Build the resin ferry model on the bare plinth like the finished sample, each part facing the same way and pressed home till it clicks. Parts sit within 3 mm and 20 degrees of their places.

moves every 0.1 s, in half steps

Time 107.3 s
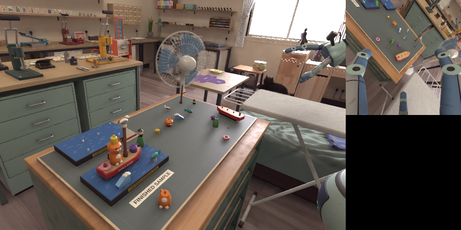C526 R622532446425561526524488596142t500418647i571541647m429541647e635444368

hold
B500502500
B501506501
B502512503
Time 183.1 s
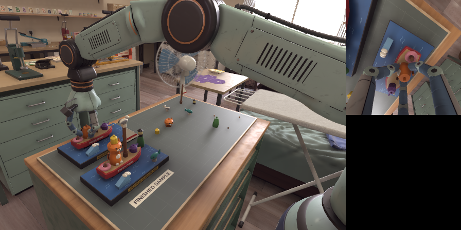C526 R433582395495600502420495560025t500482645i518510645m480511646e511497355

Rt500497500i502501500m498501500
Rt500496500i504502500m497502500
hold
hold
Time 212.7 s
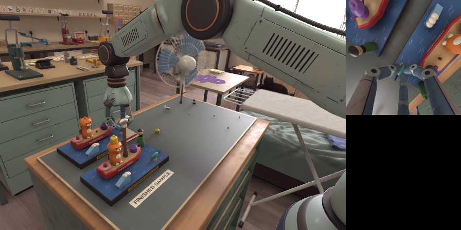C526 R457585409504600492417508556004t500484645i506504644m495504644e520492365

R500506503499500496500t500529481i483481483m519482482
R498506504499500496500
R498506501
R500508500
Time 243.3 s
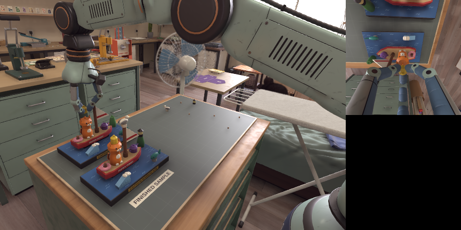C526 R433562395492600503410494457010t500486645i510506646m488506645e515493353

hold
R500500500
hold
hold
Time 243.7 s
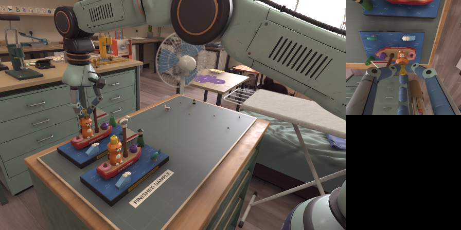C526 R433563395492600503410494457010t500485645i511506646m488506646e514493353

R502504503501502504500
R501508504500502507500
R502508503
R501510502
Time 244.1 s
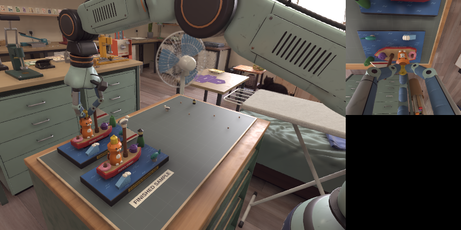C526 R433565395489599503410491457010t500485645i511506646m488506646e516491353

R498510501
R500510500
R500510500
R500510500
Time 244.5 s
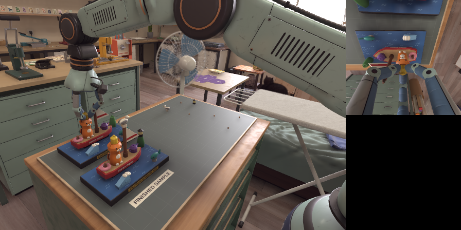C526 R433567395489599503410491457010t500485645i511506646m488506646e516491353

R500510500
R500512500t500526484i469480473m532482473
R501516502t500529481i466478468m535480468
R501520502t500531478i463477463m538478463
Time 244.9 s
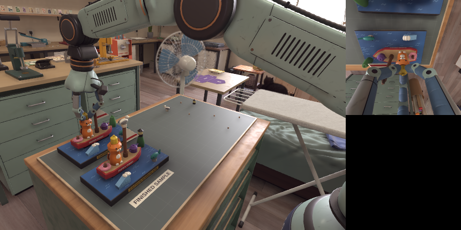C526 R433567395489599503410491457010t500486645i510506646m488507646e515491353

R500522500
R500526500t500530479
R500530500i462478462
R501534502
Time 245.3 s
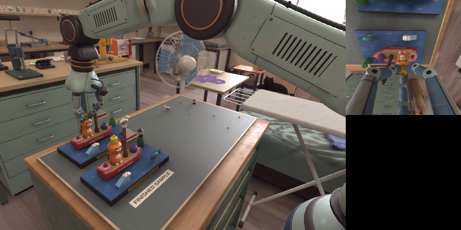C526 R433568395488599503410490457010t500487644i510506645m488507645e515491353

R501538502
R501540502
R495504504500500500500
R497504502499500498500i464478464
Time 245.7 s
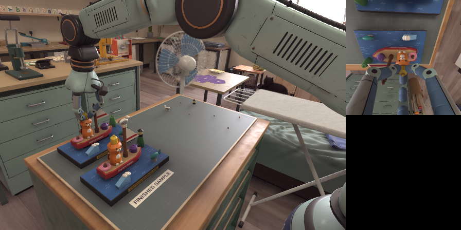C526 R433567395488599503410490457010t500486644i510506645m488506645e516491353

hold
hold
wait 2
R501502502500500497500
R501498502
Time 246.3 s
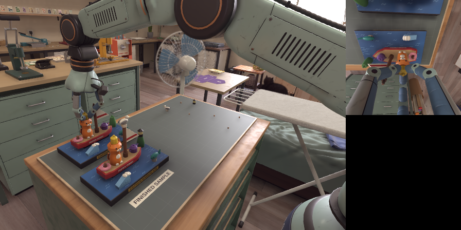C526 R433567395489599503410491457010t500487644i510507645m488507646e516491353

hold
Ri463477462m538479463
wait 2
Rt500517491i478487484m522487485
Rt500501500i499500500m501500500
Rt500498500i501501500m498501500
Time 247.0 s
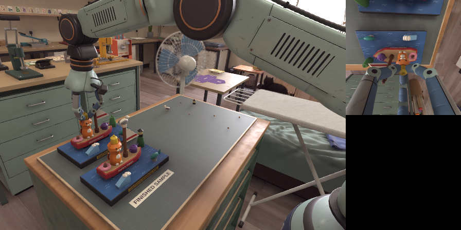C526 R433567395489599503410492457013t500485645i511508646m486508646e515491353

Rt500496500i503501500m497502500
Rt500496499i502501499m497501499
hold
Rt500501500
hold
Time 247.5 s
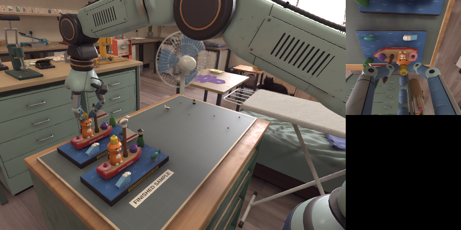C526 R433567396489599503410492457020t500481644i514509645m483509646e515491353

hold
hold
Rt500498501i504502501m498501501
Rt500496501i505502501m498502501
hold
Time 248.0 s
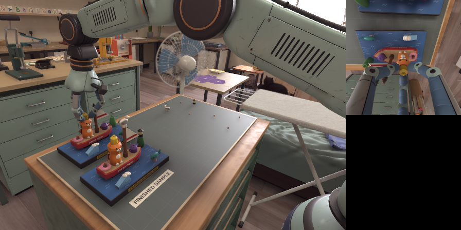C526 R433567395489599503410492457023t500481645i516510646m482510646e515491353

R505486496t500493501i506502500m496503500
R514460495i504502500
R529438499500510503500
R546434506499528506500
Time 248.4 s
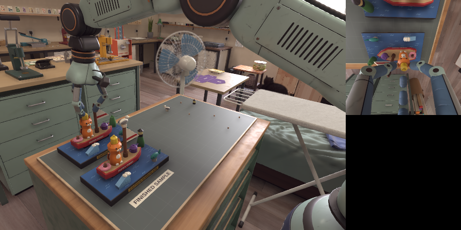C526 R436559395488599503409491460034t500475646i521512646m479512646e519483352

R549446513500548510500
R545468517501570514500
R537488520499584518500
R533500521496588522500
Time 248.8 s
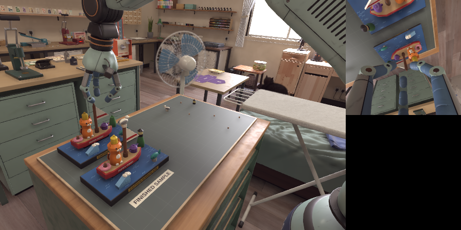C526 R446552399481598510402480507034t500474646i522513646m478513646e529467350

R527506520493586525500
R525508521492586526500
R524512522490586527500
R522516524488584531500
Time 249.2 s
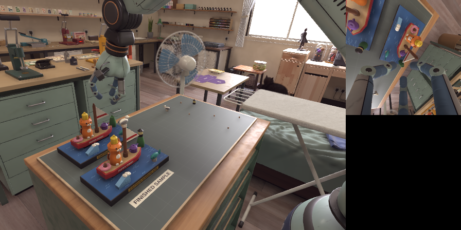C526 R451554404471594520433466565034t500474646i522513646m478513646e536460348

R520520525486580532500
R519522526483580535500
R513524528482572533500
R508526529484560529500
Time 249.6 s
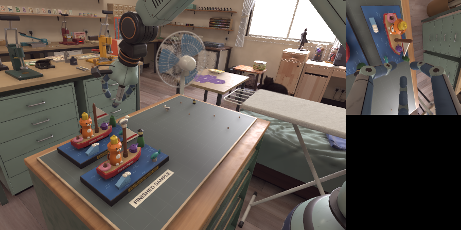C526 R455558410462588528489466593034t500474646i522513646m478513646e539458349

R498528528490542520500
R489526525496520508500
R487520519500504503500
hold
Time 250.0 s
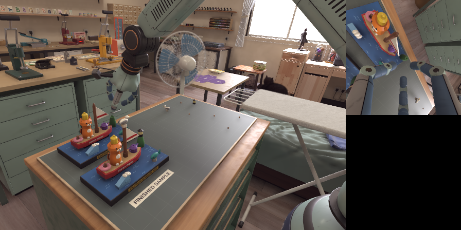C526 R453563415459586531510471595034t500474646i522513646m478513646e537462353

hold
R502500499500500500500
R500500500
B500498500
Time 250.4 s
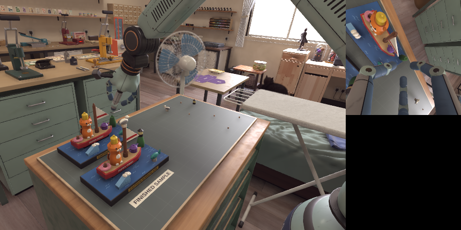C526 R453563416459586531510471595034t500474646i522513646m478513646e537462353

B500494500
B500488500
B501481500
B501475500
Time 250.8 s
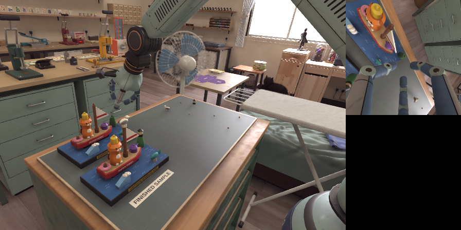C526 R456563419459586531510471595034t500474646i522513646m478513646e540462357

B501470500
B501467500
B501466500
B501466500
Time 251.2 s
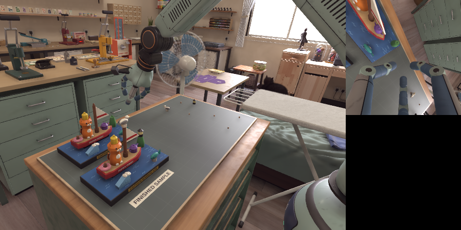C526 R464563431459586531510471595034t500474646i522513646m478513646e547462368

B501467500
B501470500
B500473501
B500478501
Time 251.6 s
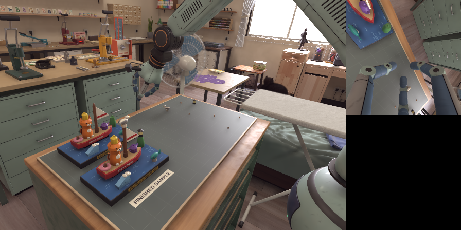C526 R472563442459586530510471595034t500474646i522513646m478513646e555462379

B500484500
B500491499
hold
hold
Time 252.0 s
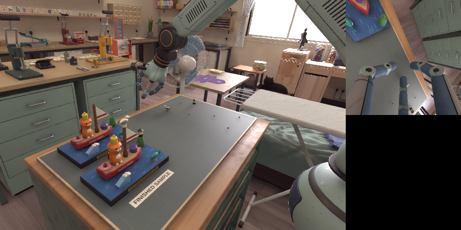C526 R475563446459586530510471595034t500474646i522513646m478513646e558462383

hold
hold
hold
R521498522
